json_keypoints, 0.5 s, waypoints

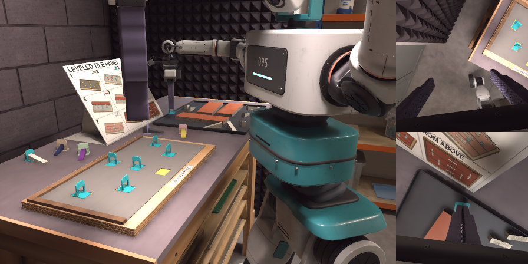R 256 -687 954, 0 0 -100, -20 -98 0, 3. L 458 267 1193, 0 0 -100, 0 -100 0, 128. Base. Camera 475 686 1277, -23 -92 -31, -97 24 -1
{"right": {"points": [255.9, -687.1, 1074.3, 258.7, -676.1, 954.2, 254.1, -698.6, 954.3]}, "left": {"points": [457.7, 267.4, 1312.5, 457.9, 193.4, 1192.5, 457.6, 341.4, 1192.5]}, "base": [0.0, 0.0, 0.000]}

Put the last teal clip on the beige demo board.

{"right": {"points": [255.9, -687.5, 1120.0, 258.2, -677.9, 1000.0, 254.2, -697.4, 1000.0]}, "left": {"points": [457.6, 267.5, 1312.5, 457.9, 193.5, 1192.5, 457.6, 341.5, 1192.5]}, "base": [-0.2, 0.0, 0.000]}
